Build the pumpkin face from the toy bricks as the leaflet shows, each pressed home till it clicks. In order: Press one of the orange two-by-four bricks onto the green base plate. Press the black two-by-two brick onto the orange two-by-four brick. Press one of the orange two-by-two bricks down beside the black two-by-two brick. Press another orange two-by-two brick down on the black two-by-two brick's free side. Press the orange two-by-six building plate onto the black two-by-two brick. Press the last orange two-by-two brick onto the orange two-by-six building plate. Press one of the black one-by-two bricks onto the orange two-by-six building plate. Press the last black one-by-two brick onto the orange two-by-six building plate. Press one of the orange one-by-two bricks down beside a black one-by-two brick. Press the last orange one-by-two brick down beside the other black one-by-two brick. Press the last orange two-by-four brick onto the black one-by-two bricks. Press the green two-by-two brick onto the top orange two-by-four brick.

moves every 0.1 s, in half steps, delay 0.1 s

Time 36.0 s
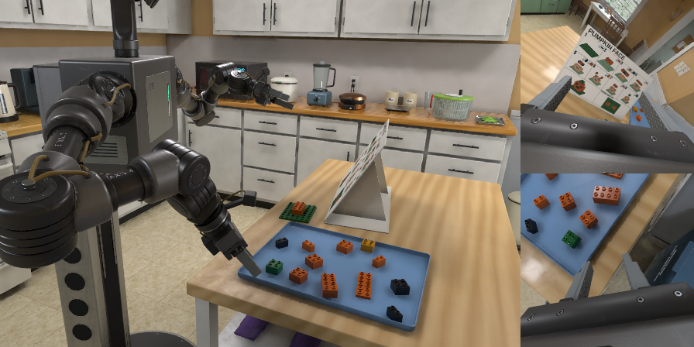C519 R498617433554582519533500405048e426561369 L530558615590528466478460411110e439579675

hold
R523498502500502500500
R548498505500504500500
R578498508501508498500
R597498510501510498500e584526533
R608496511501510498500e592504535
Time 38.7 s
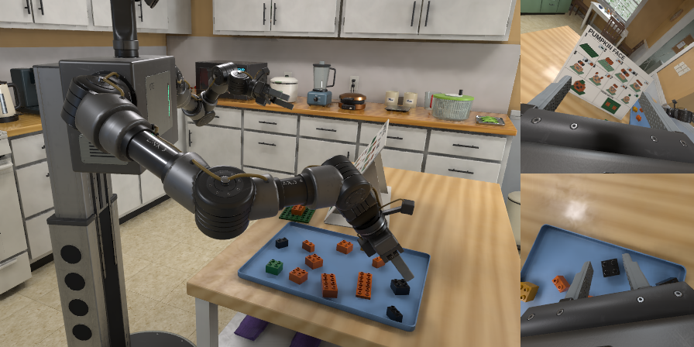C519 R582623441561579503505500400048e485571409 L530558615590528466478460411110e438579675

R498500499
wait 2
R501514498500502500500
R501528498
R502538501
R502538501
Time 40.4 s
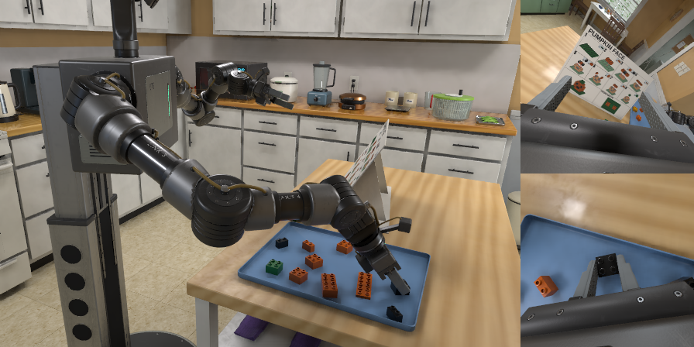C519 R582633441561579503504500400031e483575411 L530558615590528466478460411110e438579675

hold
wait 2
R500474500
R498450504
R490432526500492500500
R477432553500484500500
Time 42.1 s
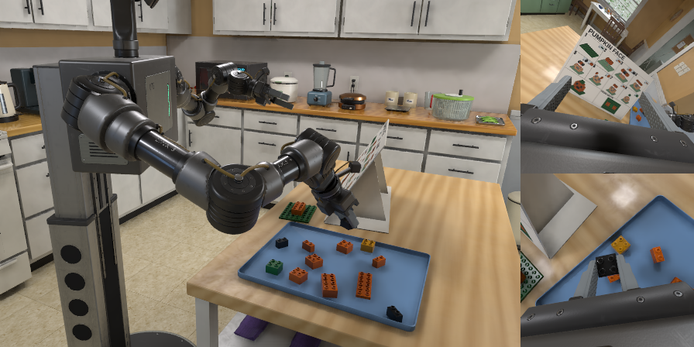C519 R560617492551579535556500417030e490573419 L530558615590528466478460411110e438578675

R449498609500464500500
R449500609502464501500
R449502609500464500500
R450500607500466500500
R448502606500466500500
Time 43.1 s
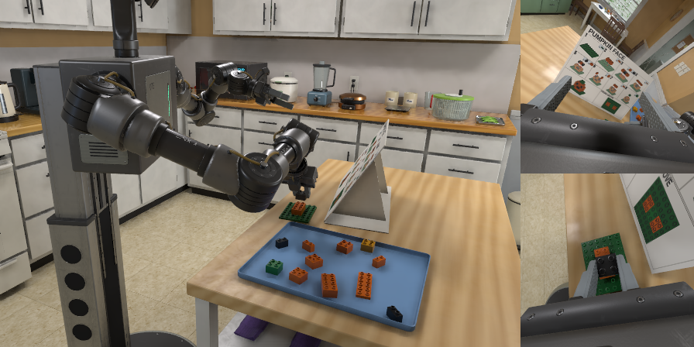C519 R535621545522579557593500464030e498576450 L530558615590528466478460411110e438578675

R496520503
hold
hold
hold
R504504500
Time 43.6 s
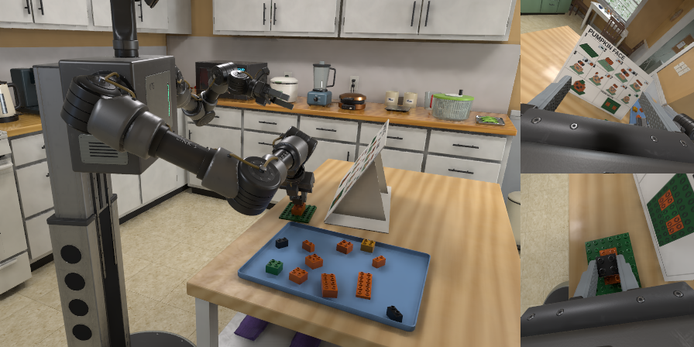C519 R533625548520579558594500467030e497579452 L530558615590528466478460411110e438579675

R506506501
R504506500
R500504500
R500504500
hold
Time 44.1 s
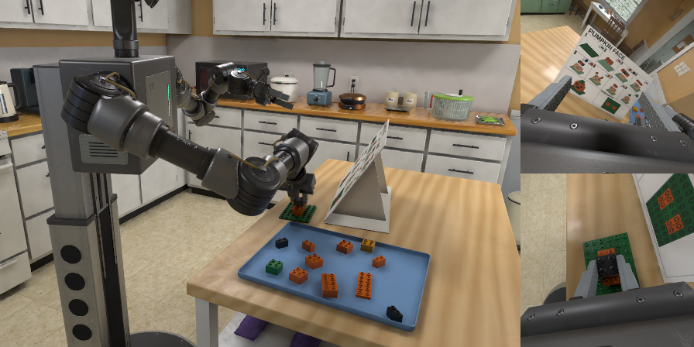C519 R534626548520579558594500467030e497579452 L530558615590528466478460411110e438579675

R500502500
hold
R500502500
R500504500
hold
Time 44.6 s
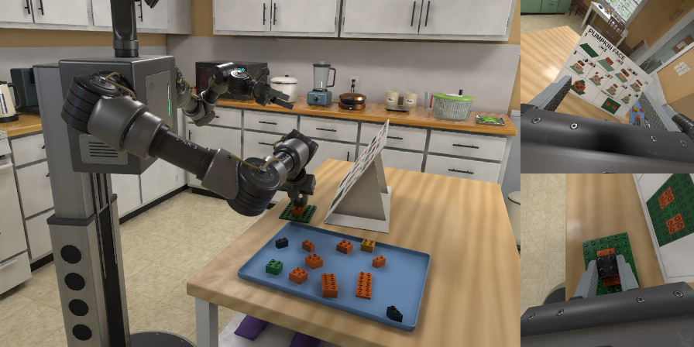C519 R535627548520579558594500467030e497579452 L530558615590528466478460411110e438579675

R498506499
R498512499
R498516499497500501500
R498522499
R498526499496500503500
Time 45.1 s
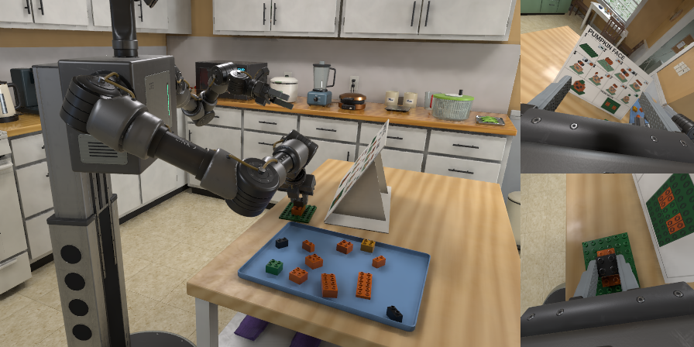C519 R535627548521579558594500467030e497580452 L529558615590528466478460411110e438579674

R499528497
hold
hold
R498516499496498500500
R500498500498498499500
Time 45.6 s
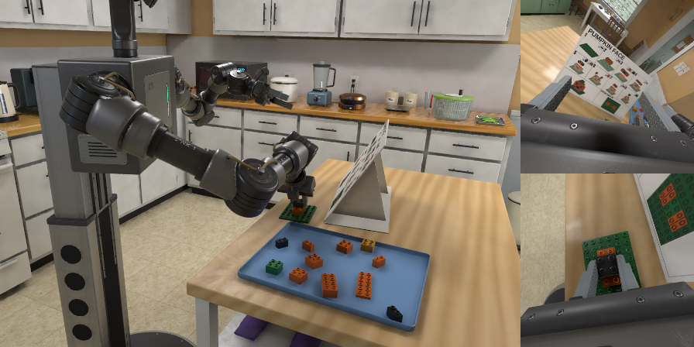C519 R534628548520579558594500467031e496580452 L529558615590528466478460411110e438579674

R500486500
R500478500502500501500
hold
R498494499
hold
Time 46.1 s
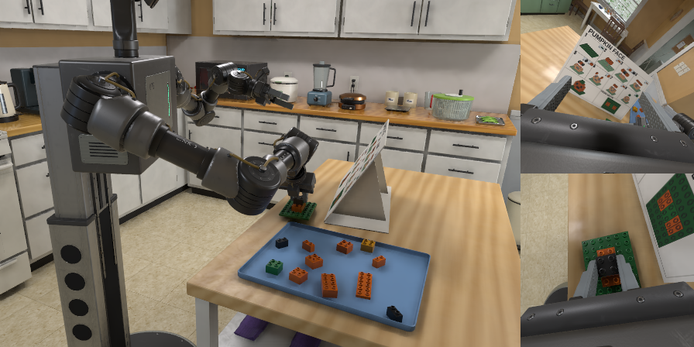C519 R534625548520579558594500467031e497579452 L529558615590528466478460411110e438578675

hold
hold
R500506500
R500512500
R500514500
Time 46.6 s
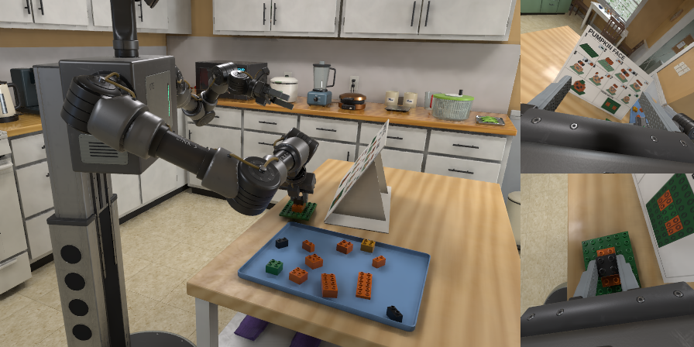C519 R534626548520579558594500467031e497579452 L530558615590528466478460411110e438578675

R500512500
R500512500
R498512499498500499500
R499514497
R499518497497500501500
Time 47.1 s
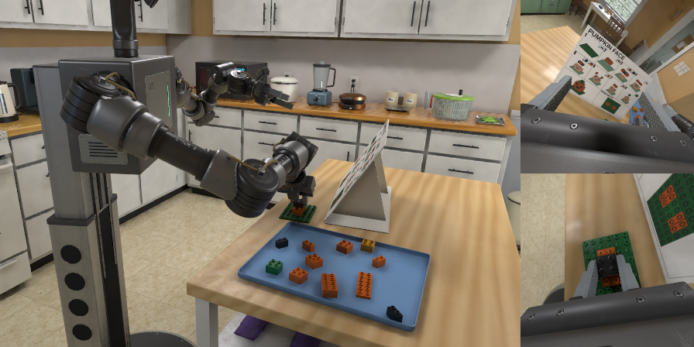C519 R534628548521579558594499467031e496580452 L529558615590528466478460411110e438578675

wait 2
R499510497
R499504497499498502518
R499502497
hold
R500498500
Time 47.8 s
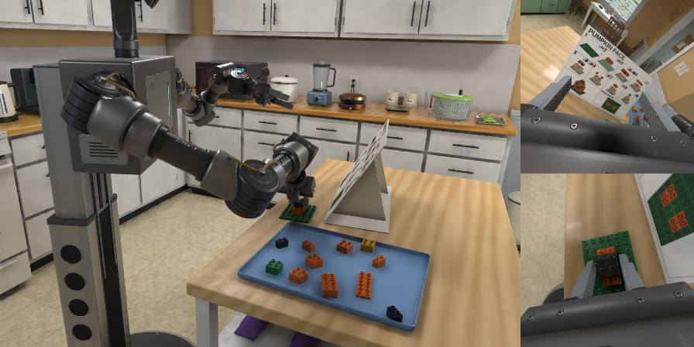C519 R534628548520579558595500468046e496580451 L530559615590528466478460411110e438579675

R500494500
R500476500
R502452496500502500500
R509434476500506500500
R521430450500510500500
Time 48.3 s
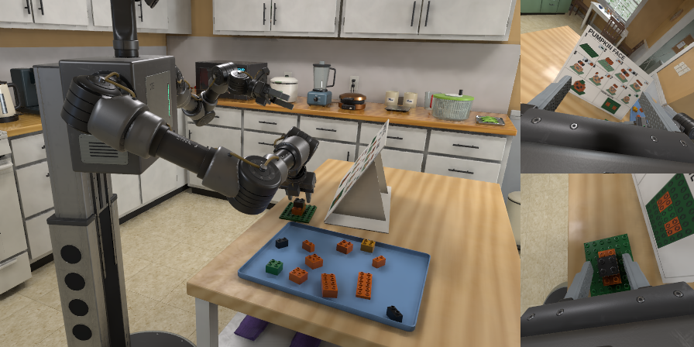C519 R535623548520579558595500467049e498577451 L530558615590528466478460411110e438578675

R533454420499514502500
R540484402497518501500
R544502393497520501500
R545504391499522502500
R545506391499522502500e476506433
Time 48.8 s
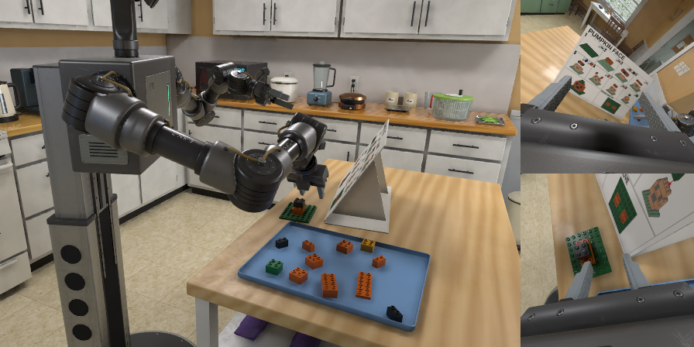C519 R543614527528580554589500455049e497571437 L530558615590528466478460411110e438579675

R544510393497522501500e475504440
R544514393497522501500
R542516396497520501500
R538522405498518499500
R533526420498516499500
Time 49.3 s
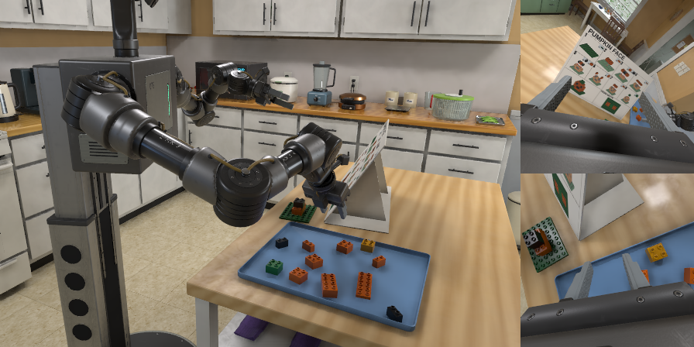C519 R554617499536581547579500438049e491571421 L530558615590528466478460411110e438579674

R521532446
R510528474500506500500
R504520491
hold
hold
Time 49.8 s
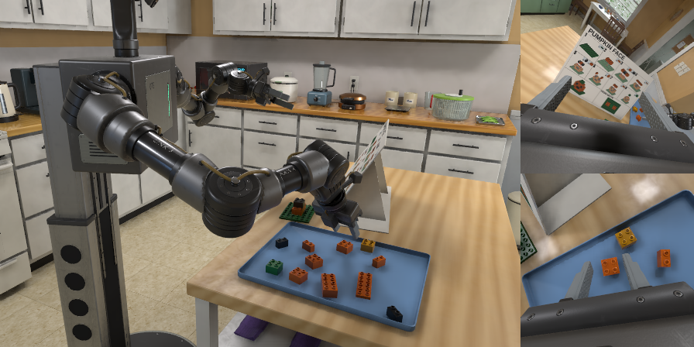C519 R560623487540581543573500432049e487573415 L530558615590528466478460411110e438579674

hold
R499514502
R502528501
R502538501
R500538500500502500500
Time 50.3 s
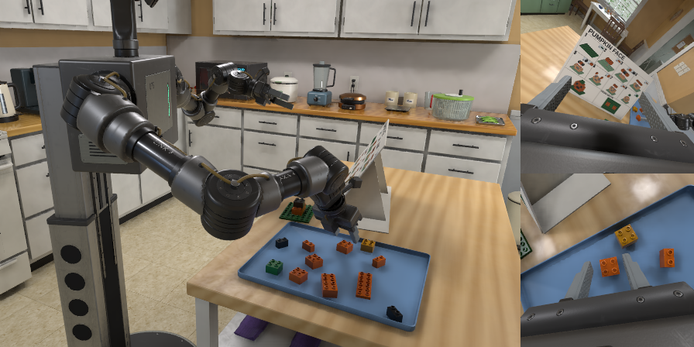C519 R560627487540581543573500432049e487575416 L530558615590528466478460411110e438579674

R500532500
R498522499
R500510500
hold
hold
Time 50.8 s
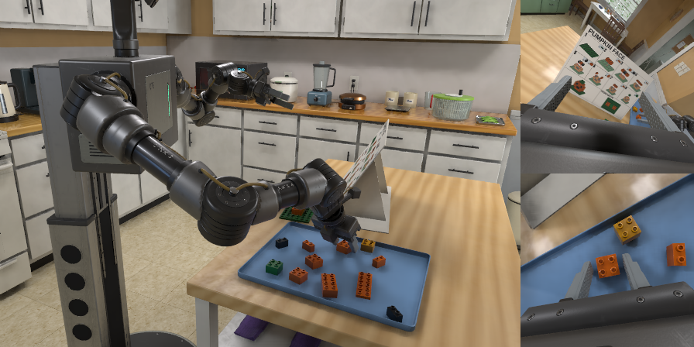C519 R560633487540581542573500431049e486578417 L530558615590528466478460411110e438579674

R500500500500500500460
R498500499500500500460
R498500499500500500460
R501500498500500500468
hold
R500500500
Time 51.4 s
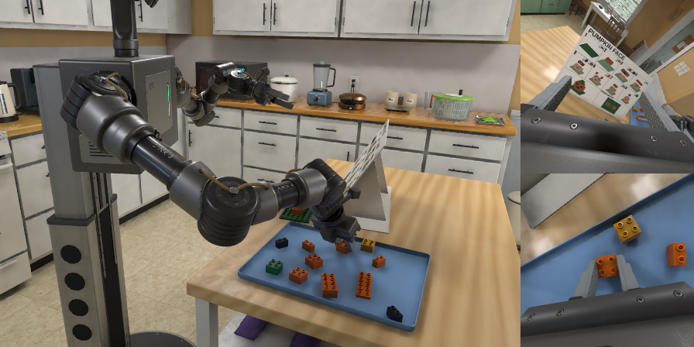C519 R560633487540581542573500431031e486578417 L530558615590528466478460411110e438579674

hold
hold
R500476500
R498452504
R487432518500496500500
R472430540500492500500
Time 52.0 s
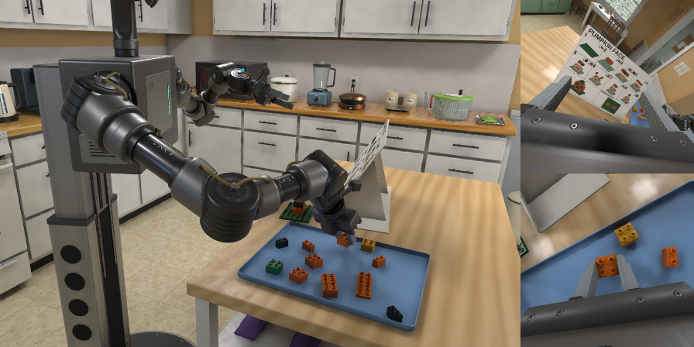C519 R559627487540581543573500431031e487576416 L530558615590528466478460411110e438579674

R458446566500486500500
R447470588499482502500
R445486598499482502500
R449488600500482500500
R452490601500482500500
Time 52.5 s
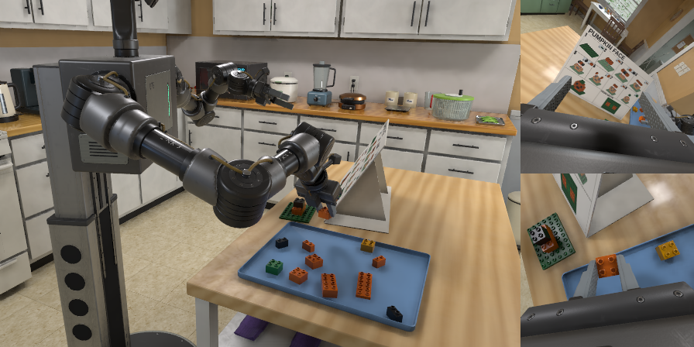C519 R548617507535581547581500441031e492572423 L530558615590528466478460411110e438579674

R455492605502480501500
R465494607502480501500
R473496609500482500500
R484498610500482500500
R491500608500482500500e517496596
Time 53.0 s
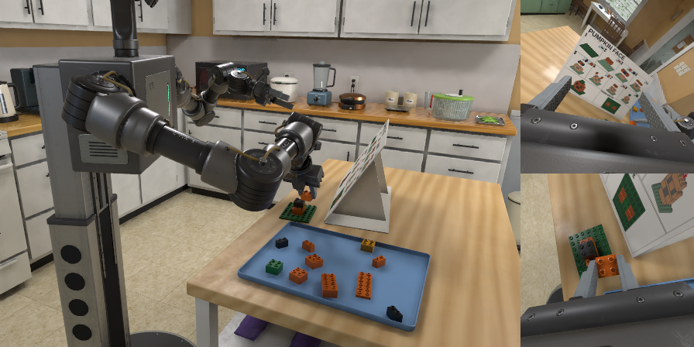C519 R538615535526581553590500456031e498572441 L530558615590528466478460411110e438579674

R495508595500484500500
R494516579500488500500
R497524549501492498500
R498526523
R499518506
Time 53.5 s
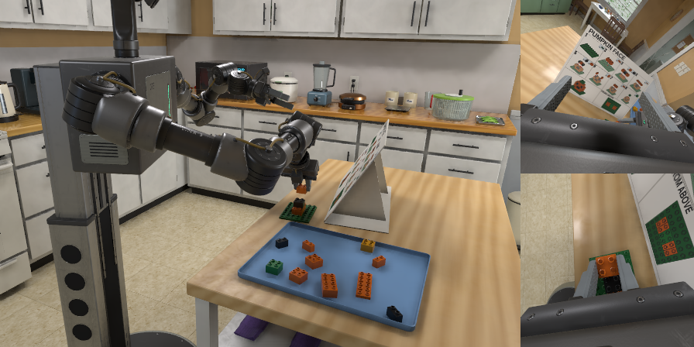C519 R537619556519581555594500467031e501571461 L530559615590528466478460411110e439578675

hold
hold
hold
R500512500
R500522500
R500526500
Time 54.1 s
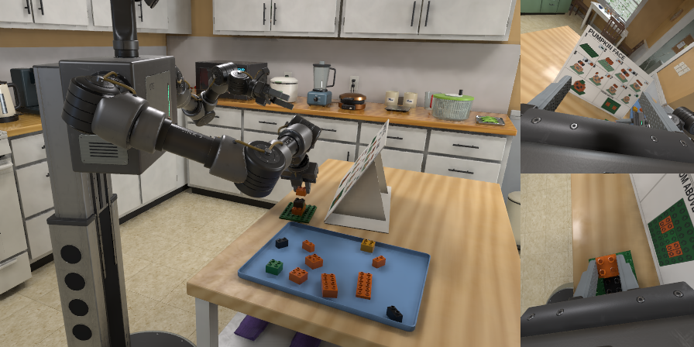C519 R537622556520581555594500467031e500573462 L530558615590528466478460411110e438578675

R501522498
R499514497
R499506497
R499502497
hold
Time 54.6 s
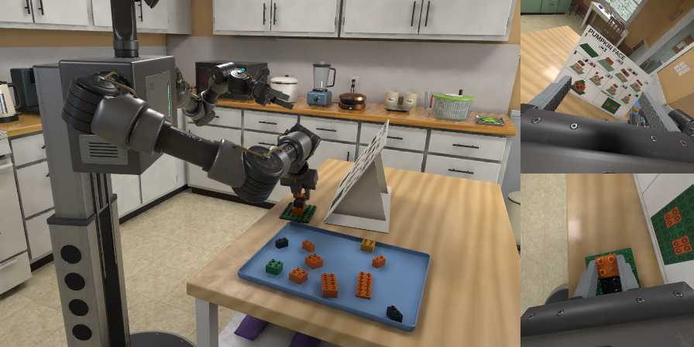C519 R537626556520581555594500467031e499576462 L530558615590528466478460411110e438578675

R500502500
R500504500
R498504499500498500500
R498502499
R500504500
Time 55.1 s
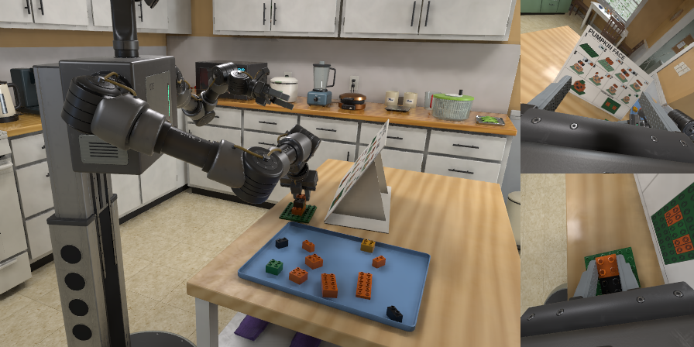C519 R537627556519581555594500467031e499576462 L530558615590528466478460411110e438578675

R500506500
R500508500
R500510500497500501500
R500512500
R500512500
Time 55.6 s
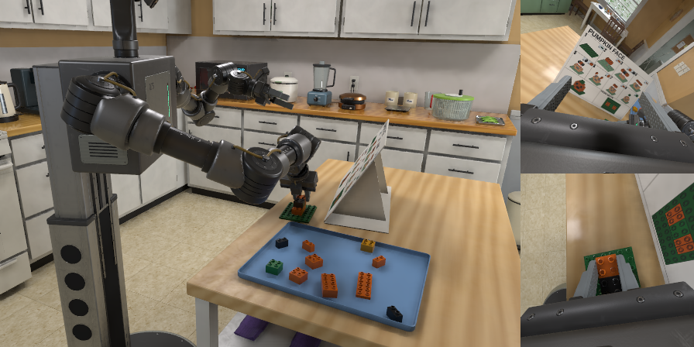C519 R537628556519581555595500468031e499576462 L529558615590528466478460411110e438579675

hold
hold
hold
R498506499
R498502499500500500518
hold
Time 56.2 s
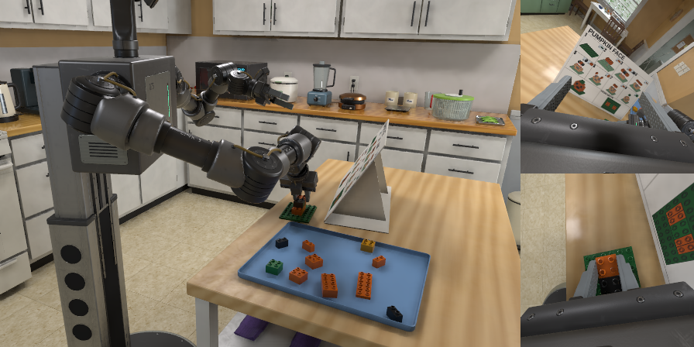C519 R537628556519581555595500468031e499576462 L530558615590528466478460411110e438579675

hold
hold
R500496500
R500478500
R500456496
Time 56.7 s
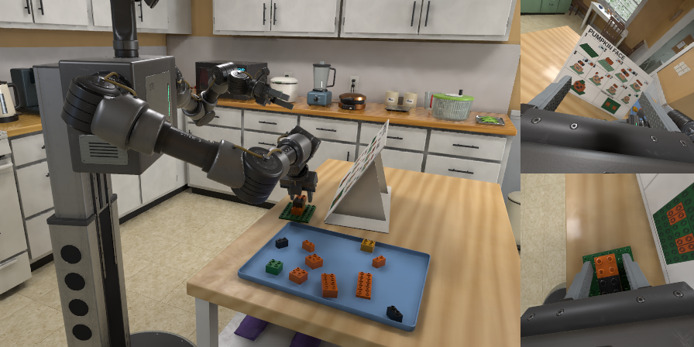C519 R537628556519581555595500468049e499576462 L530558615590528466478460411110e438578675

R499434479500504500500
R496428456500506500500
R492450428500508500500
R491480403499512502500e496486410
R489498391499514502500e489492402
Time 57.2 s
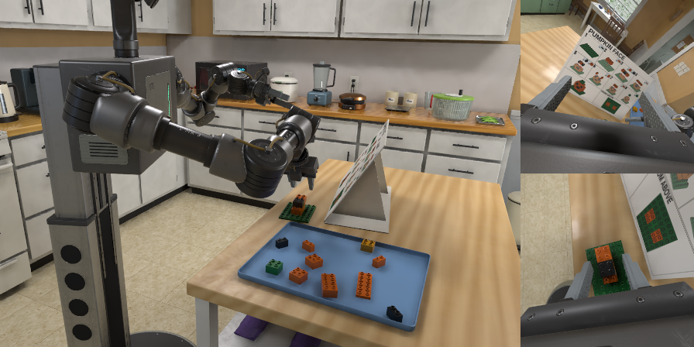C519 R536614545522581554593499463049e501570454 L530558615590528466478460411110e438579675

R490502389499514502500e484486397
R488504390499514502500e480480398
R488502390497512501500
R485504391497512501500
R487504392499514502500
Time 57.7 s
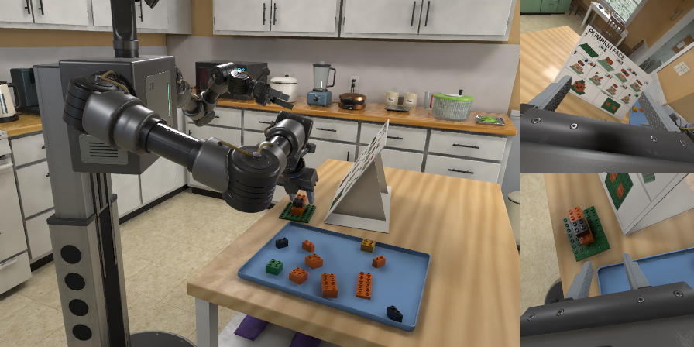C519 R533614516528582550588499452049e496566427 L530558615590528466478460411110e438579675

R489504391499514502500
R489506393499512502500
R489506393499512502500
R487508392497514501500
R487508392497514501500
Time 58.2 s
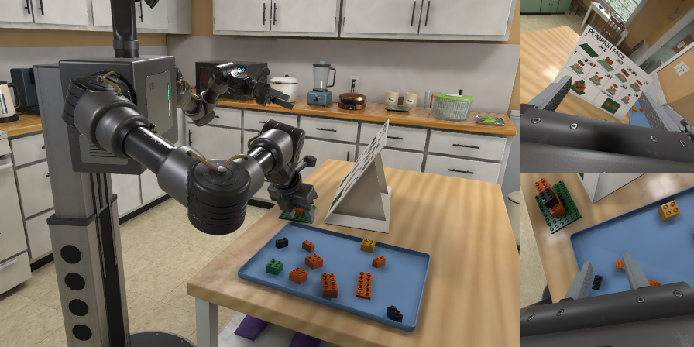C519 R530615488533583545581500441049e483566404 L530558615590528466478460411110e438579675

R489508393499514502500
R488510395499512502500
R487514397499512502500
R489518406499512502500
R492522423499510502500
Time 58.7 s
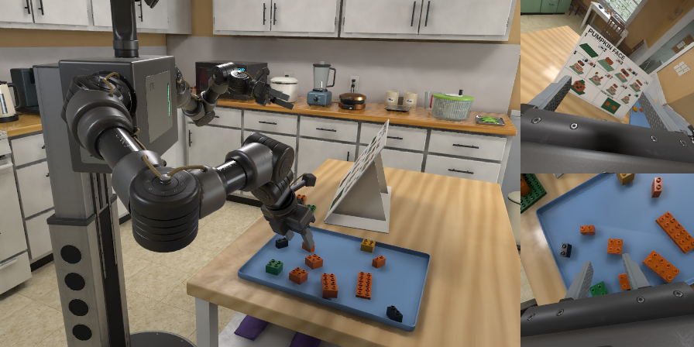C519 R526618460537584540573500432049e465564386 L530558615590528466478460411110e438579675

R496526452497506501500
R498526477
R499518493500502500500
hold
hold
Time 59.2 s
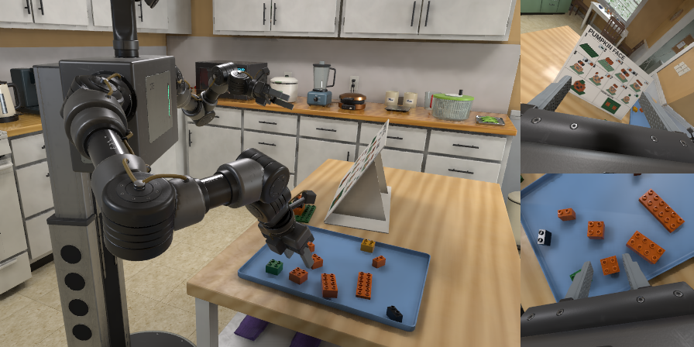C519 R525624451538584538570500429049e456565381 L530558615590528466478460411110e438579675

hold
R500512500500494500500
R502526501500490500500
R500536500500492500500
R500540500500494500500
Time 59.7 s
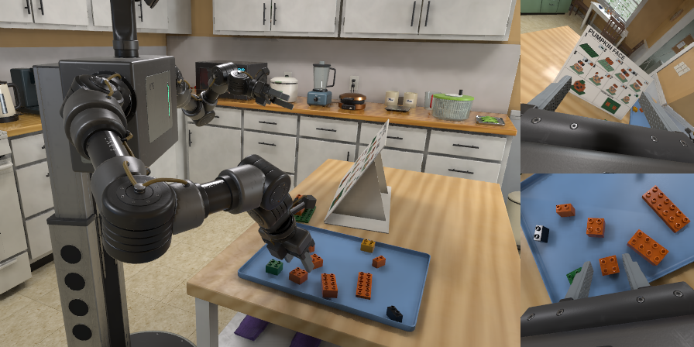C519 R525627451537584540573500432049e456566381 L530558615590528466478460411110e438579675

R499534502
R500522500
R500510500
hold
hold
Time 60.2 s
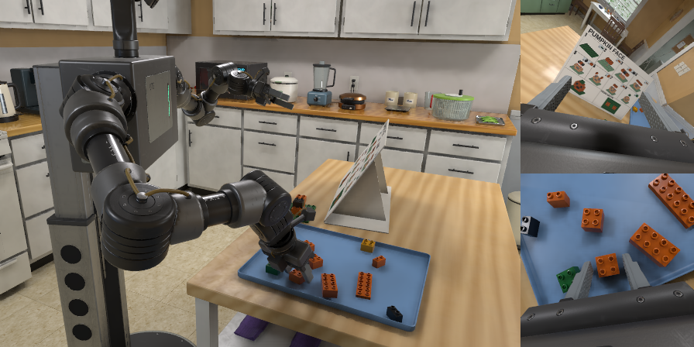C519 R525633452536584540575500433049e455570382 L530558615590528466478460411110e438578675

R498500499500500500460
R498500499500500500460
R500500500500500500460
R500500500500500500460
R500500500500500500469
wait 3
R500476500
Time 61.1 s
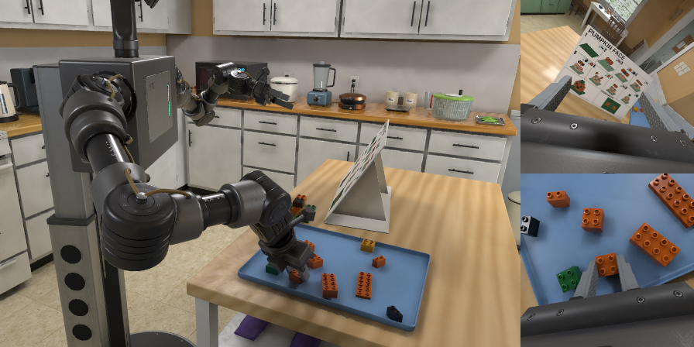C519 R525634452536584540575500433030e455570382 L530558615590528466478460411110e438579675

R500450504
R501432525500496500500
R504430553500492500500
R507450583500490500500
R510474606499488502500
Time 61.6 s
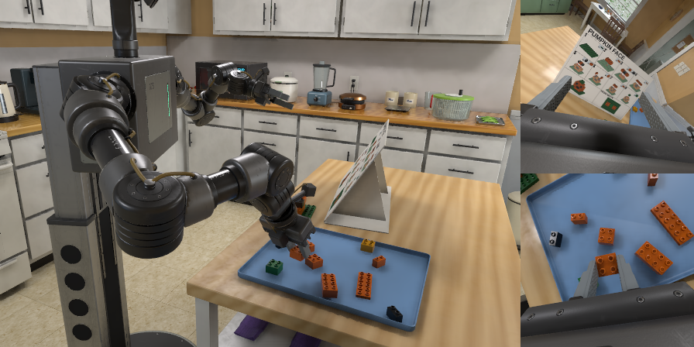C519 R526620459535584542577500436030e460565383 L529558615590528466478460411110e438579675

R509488613499486502500e581502567
R507490616500484500500
R508490614501484498500
R508492614500486500500
R508492614500486500500
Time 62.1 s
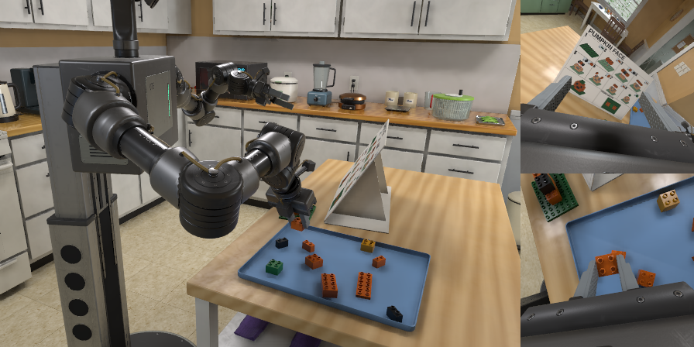C519 R528617488529584546585500447030e480566401 L530558615590528466478460411110e438578675

R508494614500486500500
R507496612500486500500
R506496613500486500500
R506498613501486498500
R507502612501486498500
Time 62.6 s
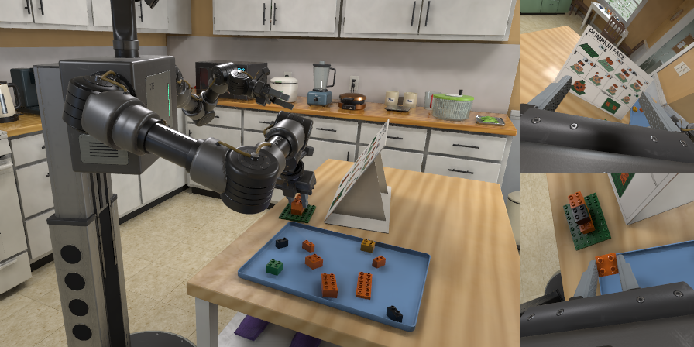C519 R530615518522584549591501458030e495566425 L530558615590528466479460411110e438578675

R507510598500486500500
R506516582500490500500
R504522553501494498500
R501526527501496498500
R501518507
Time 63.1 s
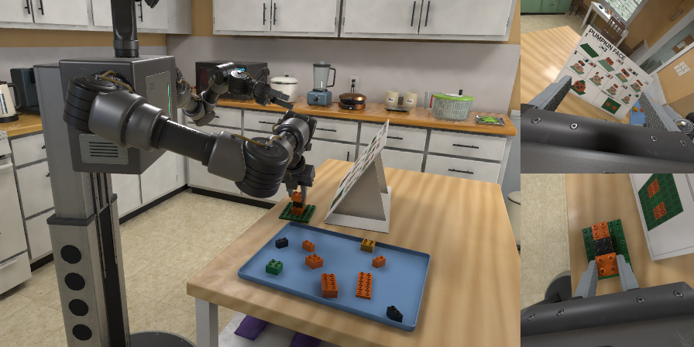C519 R532620539518585550594500467030e501567446 L530559615590528466478460411110e438578675

R500506500
hold
hold
R497512501
R495522502500498500500
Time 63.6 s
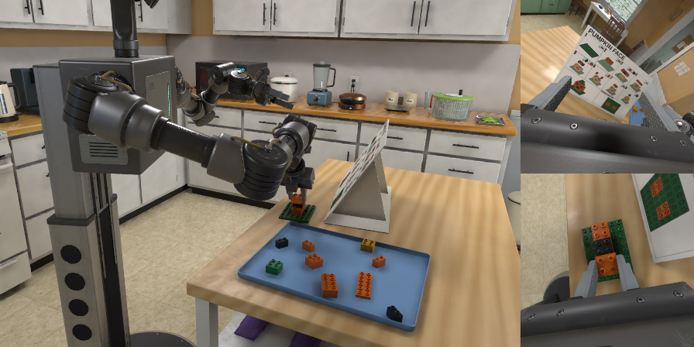C519 R532621540518584551594500467030e501568447 L530558615590528466478460411110e438579675

R495526502
R500522500
R502514501
R501506503
R499502502
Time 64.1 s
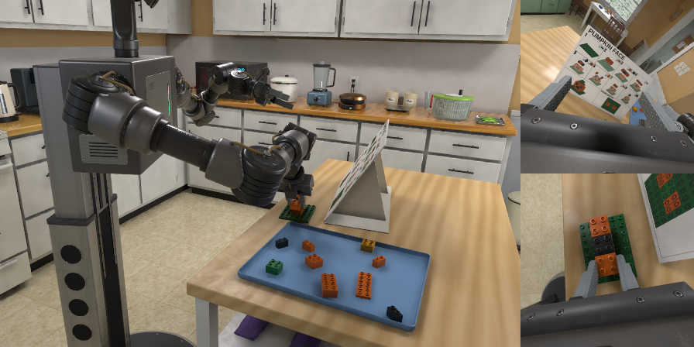C519 R531627540517584551595500468030e500571447 L530558615590528466478460411110e438579675

R500502500
R500502500
R500504500
hold
R498502499
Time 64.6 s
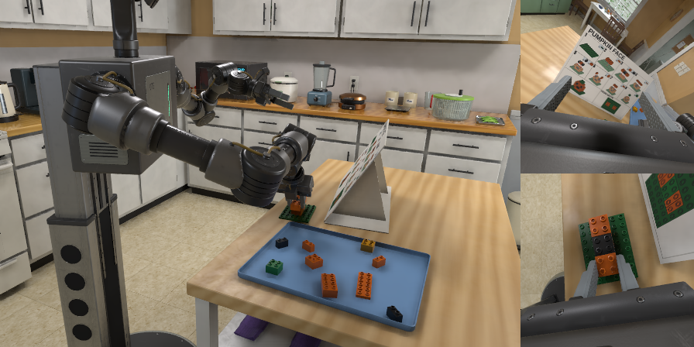C519 R531627541517584551595500468030e499572448 L530558615590528466478460411110e438579675

R498504499
R498506499
R500510500
R500512500
R498512499497500501500
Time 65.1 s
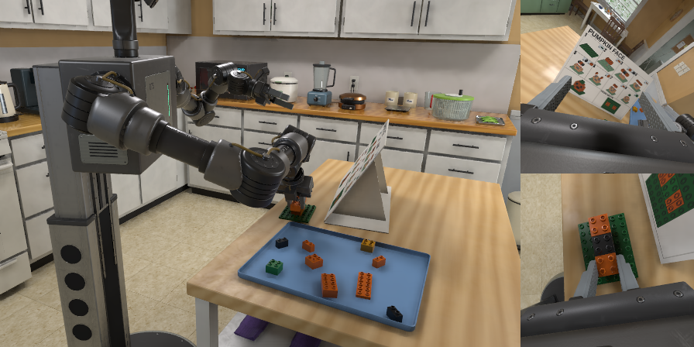C519 R531628541518584551595500468030e499572447 L529558615590528466478460411110e438579675

R498512499
R498514499
hold
hold
R500508500
R500504500499500502518
R500502500
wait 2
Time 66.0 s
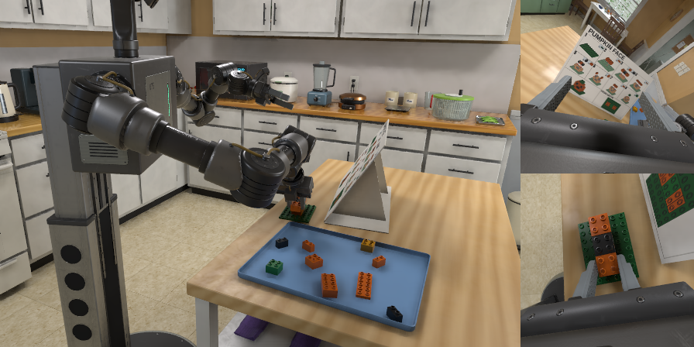C519 R531628541517584551595500468040e499573447 L530558615590528466478460411110e438579675

R500498500
R500476500
R500452496
R507432477
R517430450
